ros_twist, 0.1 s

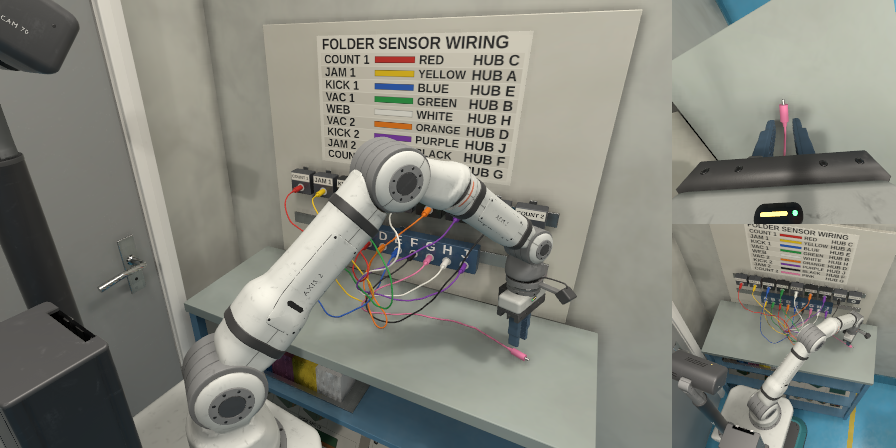R 575 -323 51, -1 -7 -100, -97 25 0, 24. Base. Camera -228 -434 671, 73 53 -43, 58 -82 -3

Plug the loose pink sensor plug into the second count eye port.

twist: {linear: {x: 0.000, y: -0.007, z: -0.069}, angular: {x: 0.00, y: 0.00, z: -0.07}}
gripper: {position: 0.024}
cmd_vel: {linear: {x: 0.000, y: 0.000}, angular: {z: 0.00}}
